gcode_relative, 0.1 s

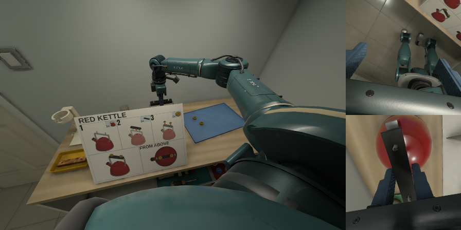R 573 -292 176, 1 0 -100, -93 36 -1, 27. L 356 216 499, 0 0 -100, 0 -100 0, 110. Base. Head -34 43. Camera 97 -47 565, 60 -41 -68, -57 -82 0

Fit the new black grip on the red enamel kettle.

T1 G91 G1 X0.0 Y0.0 Z1.8 A0.0 B0.0 C0.0 S39.0
